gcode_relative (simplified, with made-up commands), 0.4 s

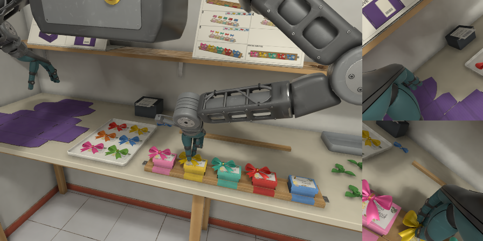R 113 -175 62, -4 -3 -100, 100 8 -4, 7, tips 15 38 125, 23 60 126, 6 61 125, -10 43 56. L 145 475 207, 1 -1 -100, -100 2 -1, 96, tips 15 12 123, 21 -106 124, 4 -106 125, -13 -107 122. Base. Camera -491 -363 476, 85 32 -41, 37 -93 5

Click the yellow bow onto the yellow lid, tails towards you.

T1 G91 G1 X-0.2 Y-0.2 Z-0.8 A0.0 B0.0 C0.0 S20.9
T1 M100 (thumb) -1.2 -25.5 4.9
T1 M100 (index) 1.1 17.2 2.0
T1 M100 (middle) 0.3 17.2 2.3
T1 M100 (ring) 0.0 -1.0 2.0
